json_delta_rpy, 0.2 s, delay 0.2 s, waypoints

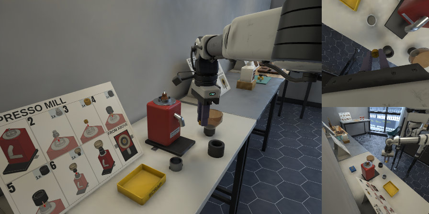R 671 -21 175, -1 1 -100, 60 -80 -1, 20. Camera 524 583 471, 41 -83 -38, -90 -44 -1

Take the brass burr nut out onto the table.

{"arm": {"position": {"x": -3.2, "y": -0.2, "z": -56.8}, "rotation": {"roll": -0.3, "pitch": -0.2, "yaw": -4.5}, "grip": 0.00}}
